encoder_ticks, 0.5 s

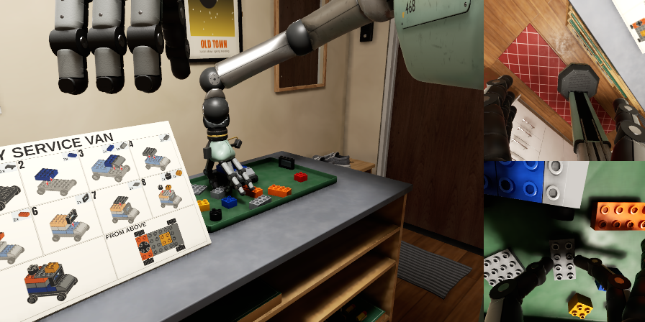R joints 66 60 -88 81 -69 -8 -39, 510 -443 33, -2 2 -100, -85 52 3, 26, tips 0 -24 145, 23 97 134, 0 20 146, -23 99 133. L joints 142 45 -122 126 -75 32 -104, 437 210 396, 0 0 -100, 0 -100 0, 126, tips 0 76 145, 23 -74 147, 0 -74 147, -23 -74 147. Torso joints 881. Base. Camera 339 474 397, 11 -95 -29, -99 -10 -4
2793,2729,1045,2971,1262,1953,1603,26,0,-24,145,23,97,134,0,20,146,-23,99,133,3663,2554,662,3481,1198,2412,863,126,0,76,145,23,-74,147,0,-74,147,-23,-74,147,881,0,0,2048

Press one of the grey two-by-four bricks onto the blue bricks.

2842,2769,1073,3031,1185,1963,1636,9,0,-16,143,23,96,134,0,9,143,-23,99,132,3665,2557,662,3484,1197,2412,863,126,0,76,145,23,-74,147,0,-74,147,-23,-74,147,881,0,0,2048
